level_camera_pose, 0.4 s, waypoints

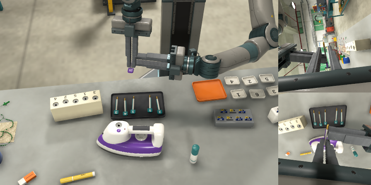R -44 793 824, -4 97 -25, 98 -1 -18, 7. L -21 804 856, -98 1 19, 1 100 0, 22. Camera 1916, -2 76 65, 100 2 0
R489698456496597475598499482007 L495701464402501519501600500022

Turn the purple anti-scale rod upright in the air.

R489698456496597475598499482000 L491701464402501518501600500022
